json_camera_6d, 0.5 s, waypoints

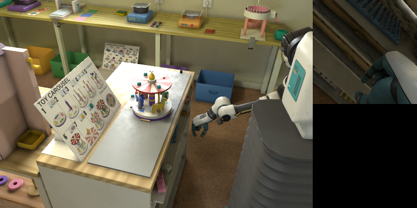R 230 167 1501, 0 81 58, -99 -7 9, 9, tips 15 30 124, 15 64 126, 6 44 75, -10 40 66, -22 39 59. Base. Camera 1652, 0 -81 -58
{"arm": {"position": [0.230, 0.167, 1.501], "rotation": [-0.114, 0.577, -0.809, -0.994, -0.069, 0.090], "gripper": 0.009, "thumb": [0.015, 0.030, 0.124], "index": [0.015, 0.064, 0.126], "middle": [0.006, 0.044, 0.075], "ring": [-0.010, 0.040, 0.066], "little": [-0.022, 0.039, 0.059]}, "base": [0.000, 0.000, 0.000]}

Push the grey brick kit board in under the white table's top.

{"arm": {"position": [0.230, 0.167, 1.499], "rotation": [-0.114, 0.579, -0.807, -0.994, -0.069, 0.090], "gripper": 0.009, "thumb": [0.015, 0.030, 0.124], "index": [0.015, 0.064, 0.126], "middle": [0.006, 0.043, 0.075], "ring": [-0.010, 0.040, 0.066], "little": [-0.021, 0.039, 0.059]}, "base": [0.018, 0.067, 0.005]}
